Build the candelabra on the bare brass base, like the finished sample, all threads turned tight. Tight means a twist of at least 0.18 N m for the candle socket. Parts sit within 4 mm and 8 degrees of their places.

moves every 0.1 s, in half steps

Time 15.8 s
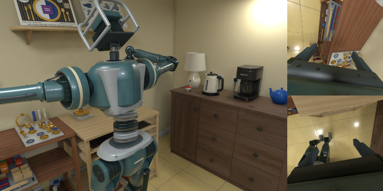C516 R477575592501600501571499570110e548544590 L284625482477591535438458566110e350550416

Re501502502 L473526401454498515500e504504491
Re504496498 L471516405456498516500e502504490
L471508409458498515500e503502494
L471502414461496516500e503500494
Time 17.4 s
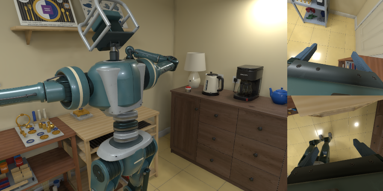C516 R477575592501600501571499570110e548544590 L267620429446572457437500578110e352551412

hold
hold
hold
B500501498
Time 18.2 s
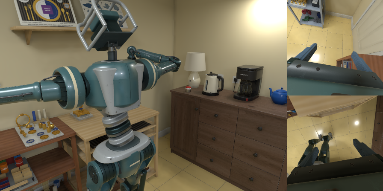C516 R481575589501600500576499565110e551544585 L260620441442571459442500582110e346551417

B507518451
B508521443
B509523435
R500500500 B510525429
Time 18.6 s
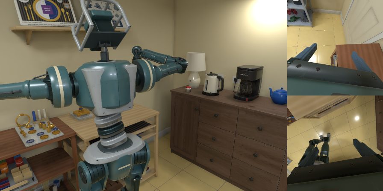C516 R492575582501600500586499551110e559544567 L248620474436571470457500590110e329551435

B512526425
B512528422
B512529419
B512529418
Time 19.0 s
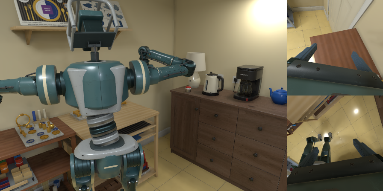C516 R502575572501600500594499533110e565544540 L241620516431571484476500597110e311551464

B512528419
B512528421
L500500500 B511527424
B511525429
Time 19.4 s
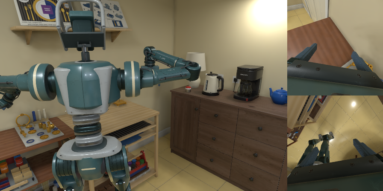C516 R511575555501600500600499507110e564544511 L245620569429571502502500600110e300551497

B510523435
B508520443
B506517451
B505514460
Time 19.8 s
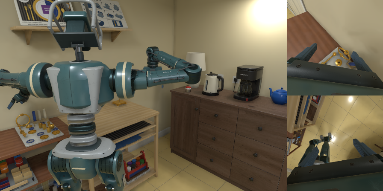C516 R515575544501600500600499491110e560544491 L255620601431571513519500598110e297551523

B504511469
B503508479
R500500500 B502504490
hold
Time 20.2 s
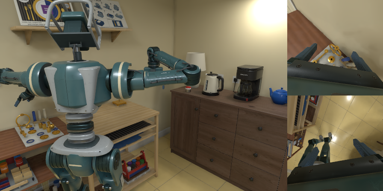C516 R516574541501600500599499486110e557544484 L259620612431571517524500597110e297551533

hold
hold
hold
L501520502500500500460
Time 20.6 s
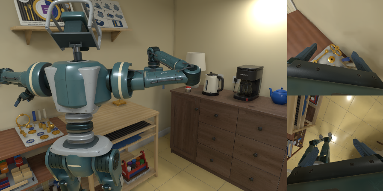C516 R516575541501600500599499486110e557544484 L259620611431571517524500597110e297551533

L503544505500500500460
L505572509498502501460
L504590512498502501466
L505604509500502500500
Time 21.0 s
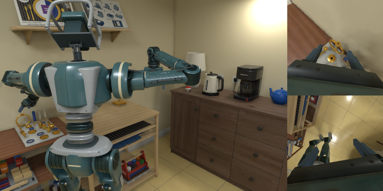C516 R516575541501600500599499486110e557544484 L259636613431570517525501597074e301556540

L504608507
L503604505
L504596503
L503574501
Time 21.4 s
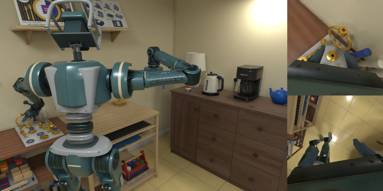C516 R516575541501600500599499486110e557544484 L260657614431570518525500597062e310568548

L502550499
L500524500
hold
hold
hold
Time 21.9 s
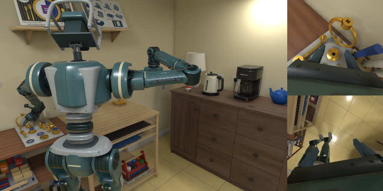C516 R516575541501600500599499486110e557544484 L260662614431570518525500597062e313574550

hold
L500516500
L498534501
L499538503498502501500
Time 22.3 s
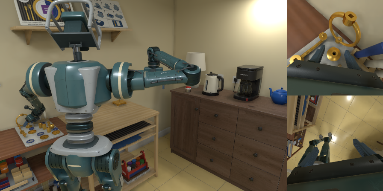C516 R516575541501600500599499486110e557544484 L260665614431570518525500597062e316578551

L500530500
L500518500
L500506500
hold
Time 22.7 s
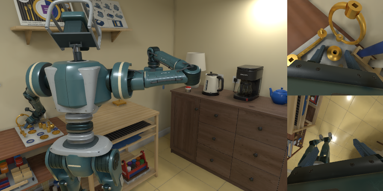C516 R516575541501600500599499486110e557544484 L260669615431570518526501597062e321583552

hold
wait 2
L500500500500500500473
hold
hold
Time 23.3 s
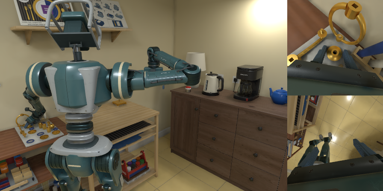C516 R516575541501600500599499486110e557544484 L260669615431570518526501597048e320583552

hold
hold
hold
L500490500
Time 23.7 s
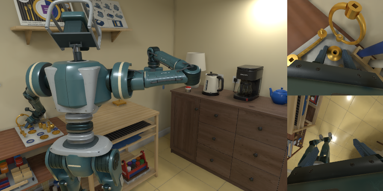C516 R516575541501600500599499486110e557544484 L260669614431570518526501597047e320583552

L500472500
L498444501e456436494
L500418500
L501402497
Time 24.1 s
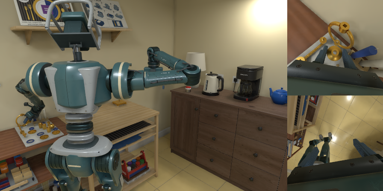C516 R516575541501600500599499486110e557544484 L260656614431570518526501597047e312571550

L504396498
L512394498500502500500
L526396498500506500500
L545406495500510500500
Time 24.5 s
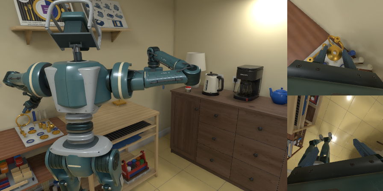C516 R516575541501600500599499486110e557544484 L264635614432571520529501596047e301557541

L563418492500512500500
L579430491500516500500
L589442489498518501500e482478471
L596450488498520501500e489482479
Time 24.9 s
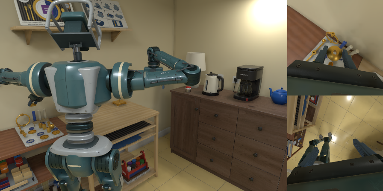C516 R516574541501600500599499486110e557544484 L281620611435571528540501592047e296551532

L597454488500520500500
L597454488500520500500
L598454489500520500500
L600454488500520500500
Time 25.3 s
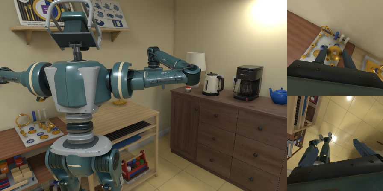C516 R516575541501600500599499486110e557544484 L299612609439571536551501586047e295549529

L600454488500520500500
L599454487500520500500
L600454488499520498500e513484525
L596456488497520499500e516480530
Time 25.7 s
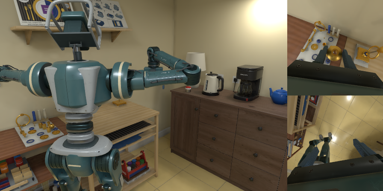C516 R516574541501600500599499486110e557544484 L322601606446571545565501576047e296547532

L591458489498520501500e517480532
L576466490500516500500e518482529
L555474494500510500500e512488523
L531486495500506500500e510494515
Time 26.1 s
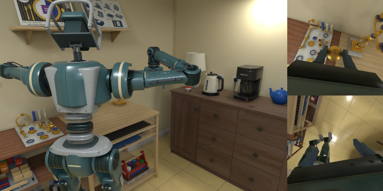C516 R516575541501600500599499486110e557544484 L337594604451571550572501569047e300544538

L514494497
hold
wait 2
B501499500
B506496498
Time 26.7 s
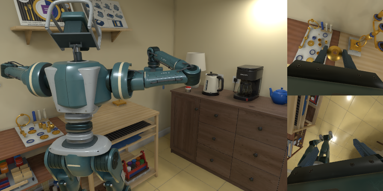C516 R516574541501600500599499486110e557544484 L338594604451571551573501569047e300543539

B513492496
B520488494
B526484493
L501500502 B532480491
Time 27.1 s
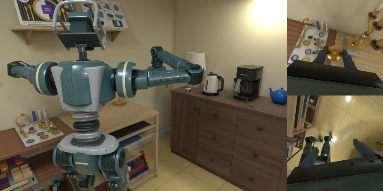C516 R522574546501600500599499484110e563544489 L345594612452571552574501567047e307543548

B538476490
B543473488
B548470486
B552468485
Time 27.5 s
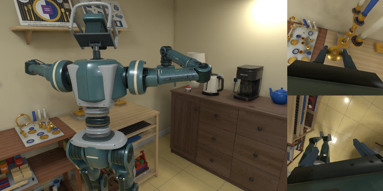C516 R536574557501600500598499481110e577544500 L361594628453571553576501565047e323543568

B555466484
B557464484
B559462483
B561461483
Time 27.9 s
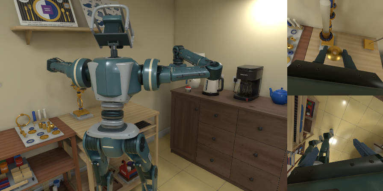C516 R561574575501600500597499476110e596544514 L389594655456571555579501561047e346543594

B562461482
B562461482
B561462482
B559463483
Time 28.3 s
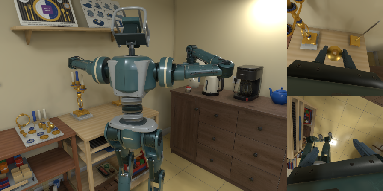C516 R586575591501600499596499471110e618544528 L419594681459571558582501557047e373543622

B556464484
B553466485
B549469486
B545472487
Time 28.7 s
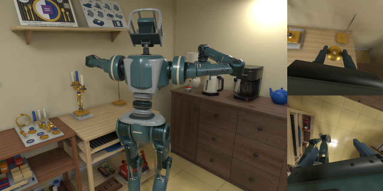C516 R609575604501600499594499467110e638544540 L446594701462571559585501553047e397543644

B541475488
B535478490
B529482492
B523486494
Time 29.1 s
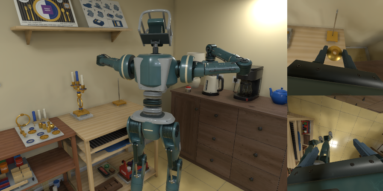C516 R624575612501600499593499464110e652544547 L465594714464571560586501550047e414543659

B517490495
B510494497
hold
hold
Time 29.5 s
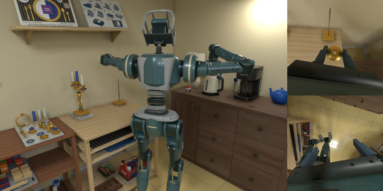C516 R629575615501600499593499463110e656544550 L471594718464571561587501550047e419543664

hold
hold
hold
L488500511
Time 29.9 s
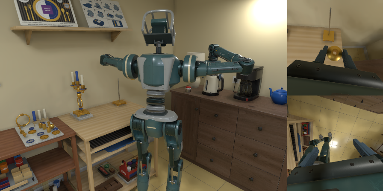C516 R629575615501600499593499463110e656544549 L470594718464571561587501550047e419543663

L473498526
L455500544
L442498557
L433498566
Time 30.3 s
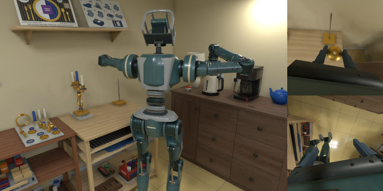C516 R629575615501600499593499463110e656544549 L462594726464571561587501550047e415545659

L428498569
L429500571
L429498571
L429498571
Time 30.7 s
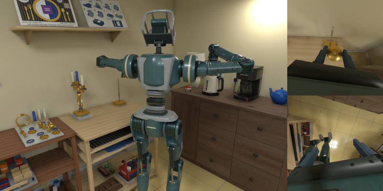C516 R629575615501600499593499463110e656544549 L447594741464571561587501550047e412546656

L431498570502498499500e505494504
L438502566e512492514
L448504565
L461510559
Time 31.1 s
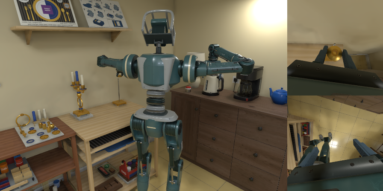C516 R629575615501600499593499463110e656544549 L433595756464571560586500551047e414545659

L470512552
L484518533
L493520517
L498514505
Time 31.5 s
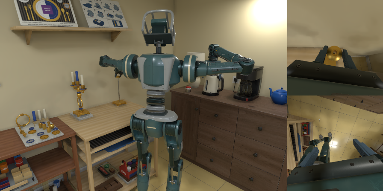C516 R629575615501600499593499463110e656544549 L428598763464571561586500550047e418546662

hold
hold
hold
L502508499
L501520497
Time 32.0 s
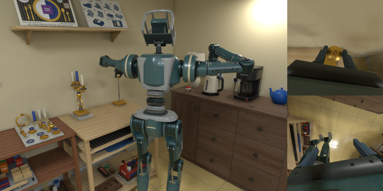C516 R629575615501600499593499463110e656544549 L428599763464571561586500550047e418546663

L499530498
L499536498
L500544500
L500554500
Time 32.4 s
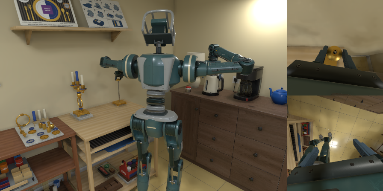C516 R629575615501600499593499463110e656544549 L428607763464571561586500550047e419548664

L500572500
L500590500e523518522
L502602499e529524525
L500604500
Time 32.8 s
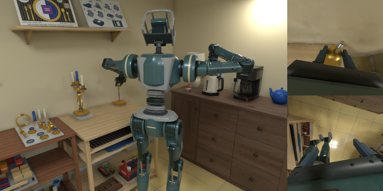C516 R629574615501600499593499463110e656544549 L428625763464571561586500550047e423553668

L499604498
L500604500
L502604499
L501602497
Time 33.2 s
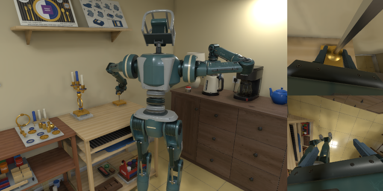C516 R629574615501600499593499463110e656544549 L428645764464571561586500550047e431564672

L499588498
L500572500
L500550500
L502532499
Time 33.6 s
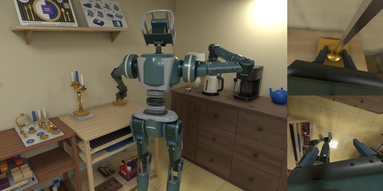C516 R629575615501600499593499463110e656544549 L428664763464571561587500550047e440575674

L500514500
hold
hold
hold
